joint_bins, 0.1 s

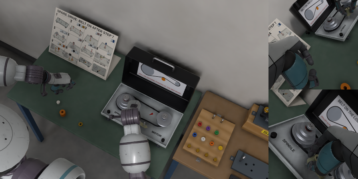R joints 22 32 -26 115 22 -78 17, 598 -186 886, -1 -9 -100, 96 28 -3, 13, tips 22 39 153, 33 69 154, 9 75 155. L joints 65 67 -82 127 43 -50 42, 520 198 956, 0 0 -100, -87 50 0, 4, tips 24 -41 133, 27 -76 135, 9 -55 92. Torso joints 566. Base. Camera -102 -485 2537, 45 20 -87, 48 -88 5

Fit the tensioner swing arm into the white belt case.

127 128 127 126 127 131 128 1 128 126 128 128 129 128 128 129 129 128 128 128 128 128 128 128 9 128 128 128 128 128 128 128 128 128 128 128 128 128
